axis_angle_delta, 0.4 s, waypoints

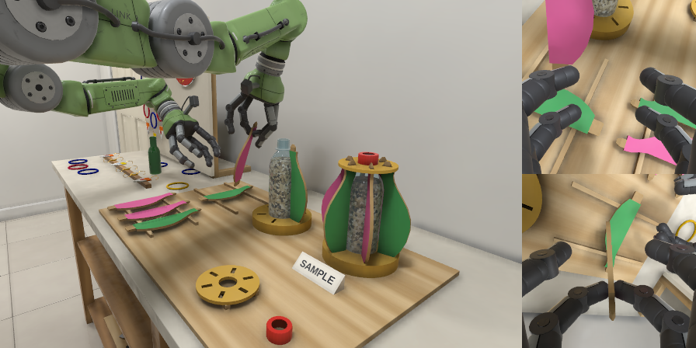R 597 -34 946, -2 36 -93, -28 89 36, 59, tips 18 -37 147, 18 37 147, -18 9 143, -18 -6 142. L 542 73 880, 3 -78 -63, -97 -17 16, 48, tips 19 32 146, 18 -32 146, -18 -32 146, -18 32 146. Base. Camera 35 -583 1066, 71 65 -27, 67 -74 1

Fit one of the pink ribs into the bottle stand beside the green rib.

right position: 5.2 -2.3 0.5; rotation: -0.49 -0.22 0.84 32.3; gripper: 5.9; thumb: 0.0 -0.1 0.0; index: 0.0 0.0 0.0; middle: 0.0 -1.4 -0.7; ring: 0.0 1.3 -0.7
left position: -4.9 2.5 -3.3; rotation: 0.58 0.55 0.60 31.5; gripper: 4.8; thumb: 0.0 0.0 0.0; index: 0.0 0.0 0.0; middle: 0.0 0.0 0.0
base: 0.0 0.0 0.0
